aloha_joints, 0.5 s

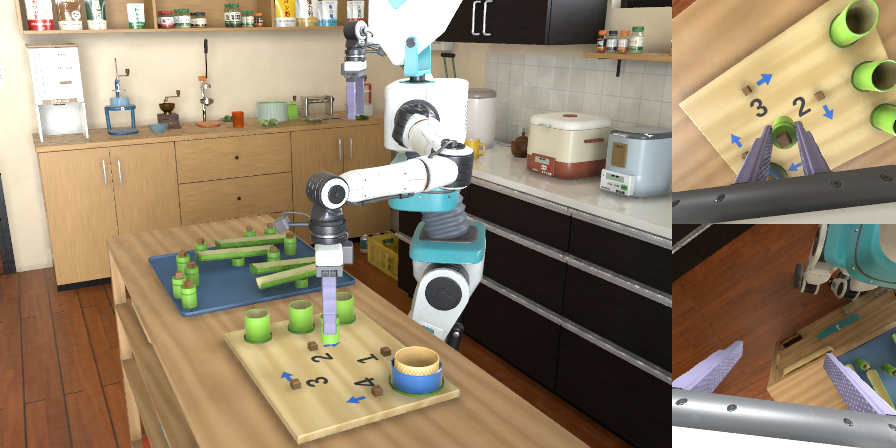R joints 145 63 -105 121 -51 106 -120, 299 -270 374, 0 0 -100, 0 100 0, 128. L joints 105 116 -102 71 -96 89 -28, 142 749 113, 0 -1 -100, 27 -96 1, 34. Torso joints 387. Base. Camera -137 1858 656, 22 -93 -29, -97 -23 -1
[1.830, 2.016, -1.780, 1.241, -1.677, 1.561, -0.493, 0.27, 2.527, 1.104, -1.838, 2.114, -0.895, 1.856, -2.090, 1.00, 0.387, 0.000, 0.000, 0.000]

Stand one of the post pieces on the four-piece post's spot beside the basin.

[1.858, 1.972, -1.839, 0.792, -1.647, 1.498, -0.871, 0.21, 2.531, 1.100, -1.836, 2.106, -0.891, 1.862, -2.091, 1.00, 0.384, 0.000, 0.000, 0.000]
